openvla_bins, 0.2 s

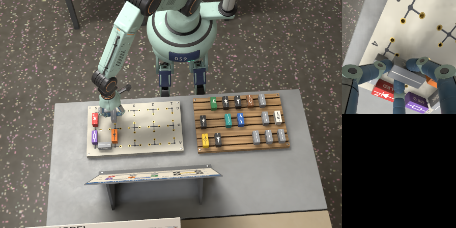R -246 -10 1837, 1 46 89, 7 88 -46, 24, tips 0 -20 146, 18 10 146, -17 10 146. Base. Camera 2478, -1 -46 -89

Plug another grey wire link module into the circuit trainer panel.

128 130 131 128 129 130 16 128 133 126 123 126 125 133 126 125 128 128 128
